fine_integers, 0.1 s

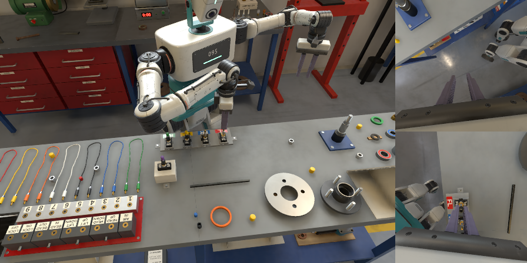R 345 -98 98, 0 0 -100, 73 -68 0, 13. L 360 400 142, 0 0 -100, -79 -61 0, 34. Base. Camera 839 -594 797, -55 40 -73, 61 79 -3
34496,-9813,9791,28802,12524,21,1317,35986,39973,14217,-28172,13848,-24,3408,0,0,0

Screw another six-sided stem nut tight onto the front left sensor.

34497,-9817,8777,28809,12516,20,0,35985,39973,14211,-28173,13848,-20,3408,-2,-2,-2
